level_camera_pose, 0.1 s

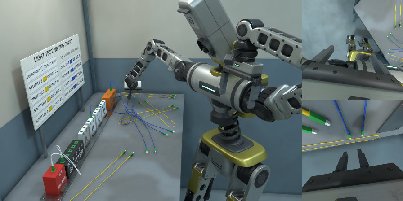R -132 656 1751, 1 58 82, -100 0 1, 30. L 258 339 809, -10 100 0, -50 -5 86, 110. Base. Camera 726, -1 39 92, 100 3 0
R467664688501558582400500501030 L565585452490600500450495586110 B500500500

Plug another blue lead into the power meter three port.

R467667688501558582400500501030
